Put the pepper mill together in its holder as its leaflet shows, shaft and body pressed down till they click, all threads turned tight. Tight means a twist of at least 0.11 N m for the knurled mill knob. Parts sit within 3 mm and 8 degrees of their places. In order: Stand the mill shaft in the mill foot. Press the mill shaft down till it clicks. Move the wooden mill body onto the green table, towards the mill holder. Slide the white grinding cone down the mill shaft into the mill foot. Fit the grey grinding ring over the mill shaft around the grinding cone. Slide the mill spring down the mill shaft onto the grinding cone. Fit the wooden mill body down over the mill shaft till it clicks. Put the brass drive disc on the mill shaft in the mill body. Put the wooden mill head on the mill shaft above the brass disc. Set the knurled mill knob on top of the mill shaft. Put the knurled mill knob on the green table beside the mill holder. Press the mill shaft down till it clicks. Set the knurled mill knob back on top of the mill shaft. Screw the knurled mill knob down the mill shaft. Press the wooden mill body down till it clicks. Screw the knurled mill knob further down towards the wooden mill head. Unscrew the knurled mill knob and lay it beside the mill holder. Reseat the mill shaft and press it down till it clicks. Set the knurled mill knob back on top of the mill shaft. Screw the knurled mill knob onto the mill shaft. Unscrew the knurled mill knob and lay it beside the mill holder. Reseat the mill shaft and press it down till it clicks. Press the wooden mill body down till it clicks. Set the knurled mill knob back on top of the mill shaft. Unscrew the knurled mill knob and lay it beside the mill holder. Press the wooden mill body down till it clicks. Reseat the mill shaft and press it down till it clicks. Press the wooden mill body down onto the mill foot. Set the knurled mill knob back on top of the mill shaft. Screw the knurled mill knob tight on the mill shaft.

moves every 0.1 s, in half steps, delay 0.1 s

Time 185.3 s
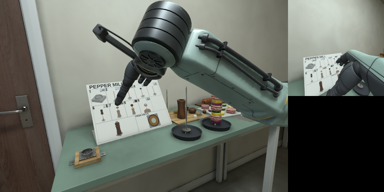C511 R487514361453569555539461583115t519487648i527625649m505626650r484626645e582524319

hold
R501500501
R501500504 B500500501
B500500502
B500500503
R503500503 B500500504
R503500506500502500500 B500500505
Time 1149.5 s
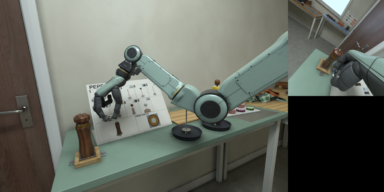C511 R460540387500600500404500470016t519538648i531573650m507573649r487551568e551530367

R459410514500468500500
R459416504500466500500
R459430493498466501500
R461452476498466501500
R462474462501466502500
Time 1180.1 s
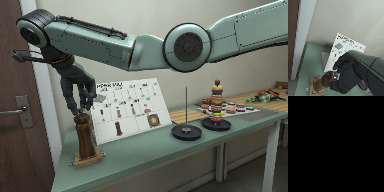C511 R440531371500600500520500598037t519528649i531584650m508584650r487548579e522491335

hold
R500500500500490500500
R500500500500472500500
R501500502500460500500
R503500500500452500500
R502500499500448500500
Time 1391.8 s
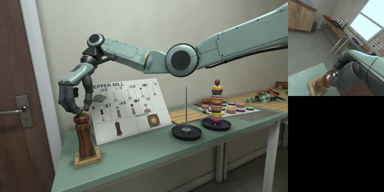C511 R441531372500600500440500420018t519538649i531574650m508575650r487549576e531496367

R500500500r500501497
Rm500497499
hold
hold
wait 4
R502498499
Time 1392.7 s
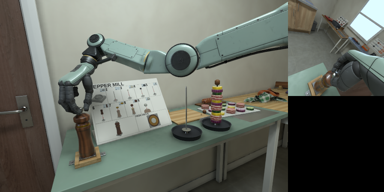C511 R441531372500600500440500420017t519538648i531573650m508575650r487550573e531496367

hold
hold
R500500500
hold
hold
hold
hold
hold
R500500500
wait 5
R503502500
hold
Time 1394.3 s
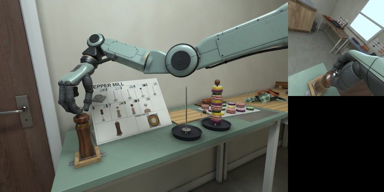C511 R441531372500600500440500420017t519538648i531573650m508575650r487550573e531496367

R500500500
hold
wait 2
Rt500502500i499499500m500499500
Rt500501500i500499500m500499500
Rt500499500i500501500m500501500
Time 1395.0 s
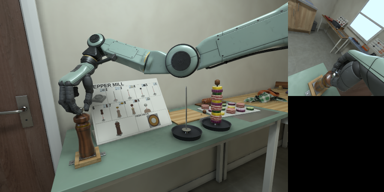C511 R441531372500600500440500420018t519537649i531574650m508575650r487550573e531496367

hold
Rt500499500i500502500m500502500
Rt500499500i500502500m500502500
Rt500496500i500504500m500504500
Rt500497500i500504500r500500501
Rr500499504
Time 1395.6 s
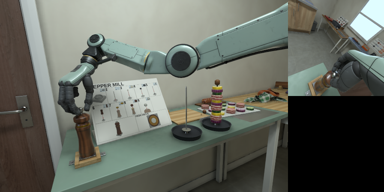C511 R441531372500600500440500420026t519533649i531578650m508579650r487550573e531496367

Rt500499500i500502500r500499505
Rr500499505
hold
Rr500500502
Rr500500501
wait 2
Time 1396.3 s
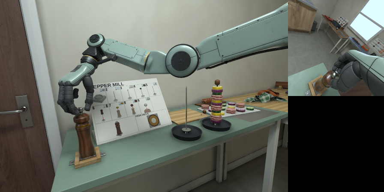C511 R441531372500600500440500420028t519533649i531580650m508580650r487549579e531496367

R500498500
R498496501
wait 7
Rm500499500
Rt501502500i499499500r500500499
Rt501501500i500499500m500498500r500500501
Rt501502500r500499500
Rt500502500i500499500r500500499
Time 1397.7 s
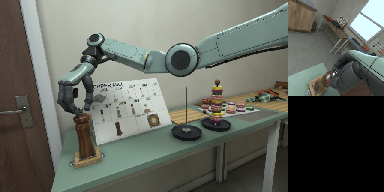C511 R441531372500600500440500420026t520534649i531579650m508578650r487548580e531496367

Rt500499500i500501500r499500500
Rt500501500i500499500m500498500r500500499
Rt499500500m500499500r500500501
Rt500501500i500498500
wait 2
Rt500499500
Rt500501500m500499500r500500499
Ri500499500r500500501
Rt500501500i499500500r500500499
Ri500499500
Rm500499500r501500500
Rr500500499
Rt500501500
Rr500500501
Rt500502500i500498500m500499500
Rt500501500i500499500r500500501
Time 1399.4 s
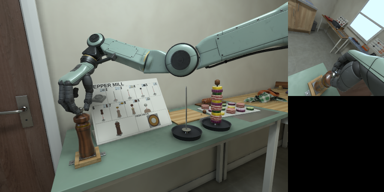C511 R441531372500600500440500420020t520537649i531576650m508575650r487548580e531496367

Rr500500499
Rm500498500
Rr500500498
Rt500501500
Rm500499499
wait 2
Rt500504499i500498500r500500499
Rm500498500r500501497
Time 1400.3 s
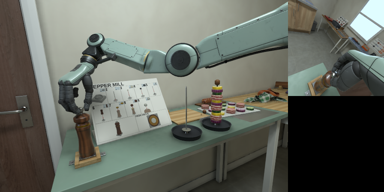C511 R441531372500600500440500420019t520536649i531575650m508574650r487548578e531496367

R500498500t500504499
Rm500497499r500501497
R500496500t500504499
hold
Ri499498499
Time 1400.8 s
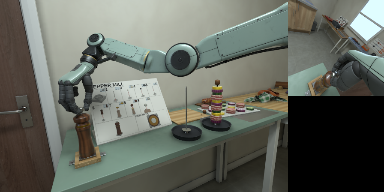C511 R441531372500600500440500420018t520537649i531575650m508574650r487550574e531495367

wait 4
Rt500505499r500500499
hold
hold
R500496500t501508498i500496499m500496499r500500499
R500494500t501509498r500501497
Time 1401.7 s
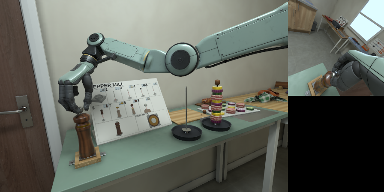C511 R440530372500600500440500420017t520538649i531574650m508574650r487550572e531495367

R500494500t501510497m500495498
R502496499i499496499r500501497
Ri499495499r499501498
R500498500r499501498
hold
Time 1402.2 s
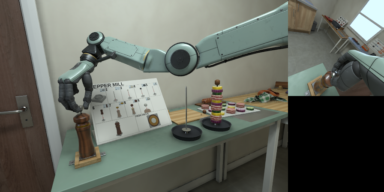C511 R440529372500600500440500420016t520538648i531574650m508573650r486551568e531495367

hold
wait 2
R500500503
hold
R500498503
hold
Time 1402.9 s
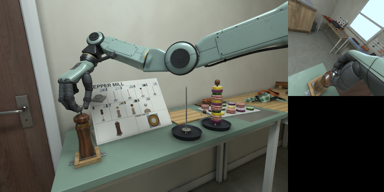C511 R440529372500600500440500420016t520538648i531574650m508573650r486552568e531494367

hold
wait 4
R500500503
R500500506
hold
hold
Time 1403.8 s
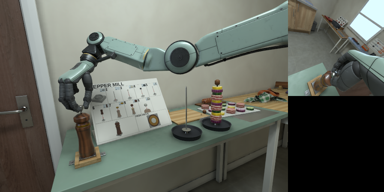C511 R440529373500600500440500420016t520538648i531574650m508573650r486552568e531494368

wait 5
R500500497
R502500496
R503498495
R502498496
hold
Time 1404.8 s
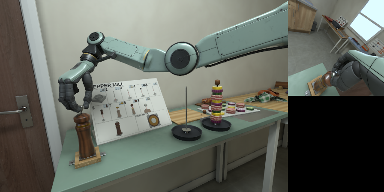C511 R441529372500600500440500420016t520538648i531574650m508573650r486552568e531495367

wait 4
R499502498
R499504498
R502504499
R502504499
R500504500
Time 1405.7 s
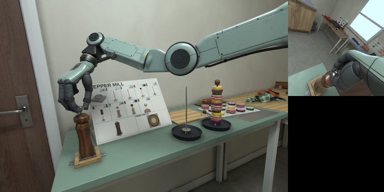C511 R441530372500600500440500420016t520538648i531574650m508573650r486552568e531495367

R500502500
R500502500
hold
hold
hold
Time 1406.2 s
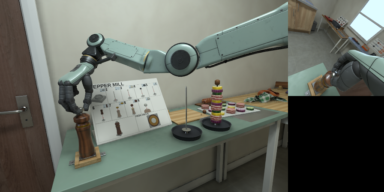C511 R440531372500600500440500420016t520538648i531574650m508573650r486552568e531495367

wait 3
Rt500505499i500498499m500498499
Rt500499500i500499500m500499500
Ri500501500m500501500
hold
Rt500500499i500502500m500501500
Rt500499500i500502500m500502500
Rt500495500i500506500m500506500r500500501
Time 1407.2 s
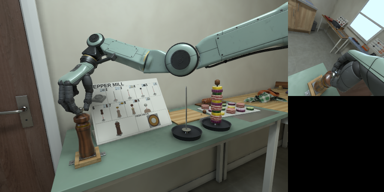C511 R440531372500600500440500420021t520536648i531576650m508575650r486552568e531495367

Rt500494501m500507500r500498505
Rt500496500m500505500r501497508
Rr501497508
Rr500499506
Rr500500504
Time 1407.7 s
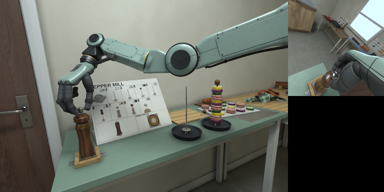C511 R440531372500600500440500420031t519531648i531581650m508582650r487548576e531495367

R500500500500510500500
R500500500500528500500
R500500500500542500500r500500501
R500500500500552500500
R502500499500558500500
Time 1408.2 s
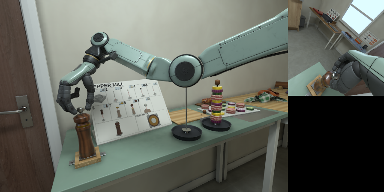C511 R440531372500600500419500442031t519531648i531581650m508582650r487549580e535508364

R502500499502564499500
R502500499502572499500
R502500499501578502500
R500498497501570502500
R499498498502558499500
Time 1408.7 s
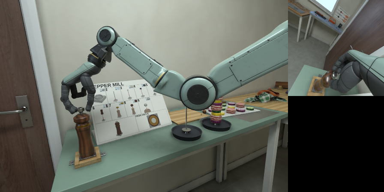C511 R441530372499600499400499506031t519531648i531581650m508582650r487549580e539522354

R500500500502534499500
hold
R500500500502502499500
R500500500
hold
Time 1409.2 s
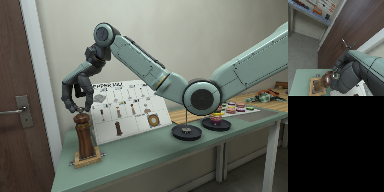C511 R441530372500600500402500522031t519531648i531581650m508582650r487549580e539523351

hold
Rt500502501i500497500m500496500
Rt500504501i500495500m500495500
Rt500504500i500495500m500495500
Rt500506500i500494500m500494500
Rt500505500i500495500m500494500
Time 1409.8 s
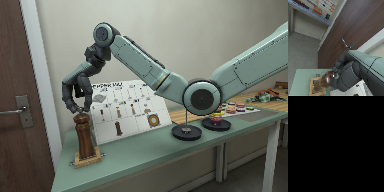C511 R441531372500600500402500521023t520535649i531576650m508577650r487549580e539523351

Rt500504500i500494500m500494500
Rt500501499i500499499m500498499
Rt500506498i499498499m500498498r500500499
Ri499499499r500500497
Rr500500496
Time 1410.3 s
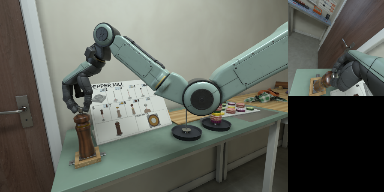C511 R441531371500600500402500521018t520537649i531573650m508574650r487549579e539523351

Rm500497499
Rr500501497
hold
Rt501509498i499495499m499495499
Rt502517495i499492498m499491497r500500498
Rt502524492i498488496m499488495r500501497
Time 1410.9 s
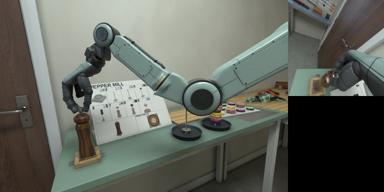C511 R441531371500600500402500521016t520538649i531573650m508573650r487550574e539523351

hold
R500500500r500501497
R500504500r500501497
R500506500r500501497
R500508500t502519494i499491497m500491496
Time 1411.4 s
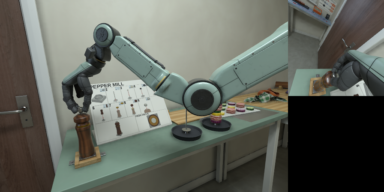C511 R441531372500600500402500521015t520538648i531572650m508572650r486551569e539523351

R500510500500492500500t502521493i498490497m500490496
R500510500499474498500t502523493r500500499
R500510503500456497500
R500508503500442497500
R500508503499434498500
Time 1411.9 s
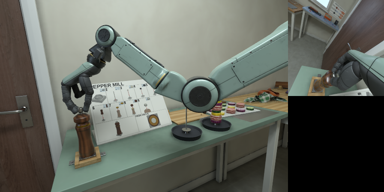C511 R441531371500600501400500497015t520539648i530572650m508572650r486552567e539521354

R500510503497430500500
R500510503497430500500
R500508503500434500500
R498508501500440500500
R500508500499448498500
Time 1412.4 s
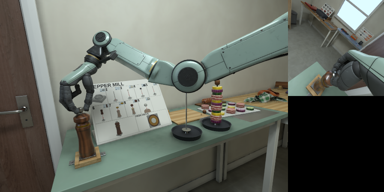C511 R440531372500600501422500437015t520539649i530572650m508573650r486551567e535508364

R500508500499460498500
R500508500499478498500
R501508502
R501508502500498500500
hold
